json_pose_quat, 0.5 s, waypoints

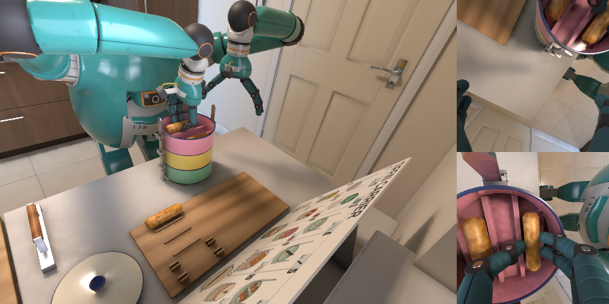R 346 -7 948, -27 1 -96, -96 0 27, 16, tips 0 -17 144, 12 16 146, -12 16 146. L 379 143 985, 1 -1 -100, -87 -49 0, 126, tips 0 91 135, 12 -90 136, -12 -91 136. Camera 862 -325 1283, -58 58 -57, 64 76 12
{"right": {"position": [0.346, -0.007, 0.948], "rotation": [0.095, 0.700, -0.700, -0.100], "gripper": 0.016, "thumb": [0.000, -0.017, 0.144], "index": [0.012, 0.016, 0.146], "middle": [-0.012, 0.016, 0.146]}, "left": {"position": [0.379, 0.143, 0.985], "rotation": [0.001, 0.864, -0.503, 0.006], "gripper": 0.126, "thumb": [0.000, 0.091, 0.135], "index": [0.012, -0.090, 0.136], "middle": [-0.012, -0.091, 0.136]}}

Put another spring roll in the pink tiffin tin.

{"right": {"position": [0.346, -0.007, 0.955], "gripper": 0.022, "thumb": [0.000, -0.019, 0.145], "index": [0.012, 0.019, 0.146], "middle": [-0.012, 0.019, 0.146]}, "left": {"thumb": [0.000, 0.091, 0.134], "index": [0.012, -0.091, 0.136]}}
